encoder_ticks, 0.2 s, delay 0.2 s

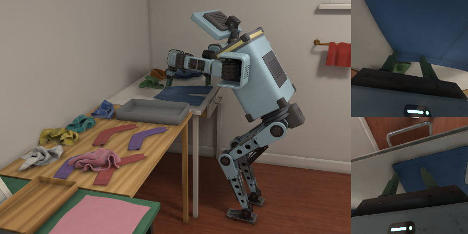R joints 124 54 -96 133 87 -86 71, 385 -206 814, 0 0 -100, -16 99 0, 58. L joints 125 -10 -102 50 85 -77 71, 636 -73 809, 25 5 -97, -16 99 1, 58. Torso joints 310. Base. Camera -512 2043 1489, 43 -83 -36, -89 -45 -2
3464,2660,960,3566,3038,1071,2851,58,3473,1931,890,2617,3012,1167,2857,58,310,0,0,2048

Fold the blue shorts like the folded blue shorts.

3457,2661,957,3568,3029,1075,2852,58,3466,1929,888,2608,3008,1172,2852,58,310,0,0,2048
